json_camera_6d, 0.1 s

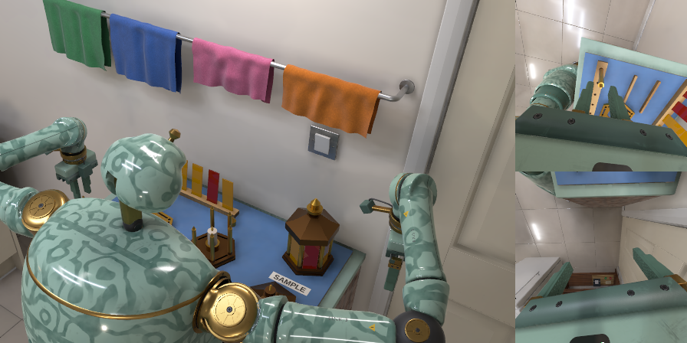R 301 209 1153, -3 80 59, 33 -55 76, 110. L -511 61 1516, -3 80 59, 51 -50 70, 28. Base. Camera 1119, 4 -80 -60
{"right": {"position": [0.301, 0.209, 1.153], "rotation": [-0.942, -0.221, 0.251, 0.333, -0.553, 0.764], "gripper": 0.110}, "left": {"position": [-0.511, 0.061, 1.516], "rotation": [-0.857, -0.328, 0.398, 0.515, -0.496, 0.700], "gripper": 0.028}, "base": [0.000, 0.000, 0.000]}

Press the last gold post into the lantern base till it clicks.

{"right": {"position": [0.301, 0.209, 1.153], "rotation": [-0.942, -0.221, 0.251, 0.333, -0.553, 0.764], "gripper": 0.110}, "left": {"position": [-0.512, 0.085, 1.535], "rotation": [-0.857, -0.328, 0.398, 0.515, -0.496, 0.699], "gripper": 0.028}, "base": [0.000, 0.000, 0.000]}
